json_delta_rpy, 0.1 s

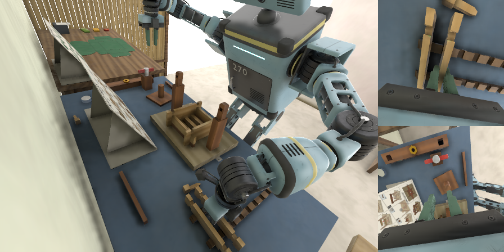R 420 -396 297, 1 0 -100, -100 1 -1, 28. L 605 365 39, -2 0 -100, -100 -1 2, 11. Base. Camera 849 453 567, -51 -57 -65, -80 59 11

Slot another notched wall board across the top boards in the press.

{"left": {"position": {"x": -2.3, "y": -8.7, "z": 18.5}, "grip": 0.00}}
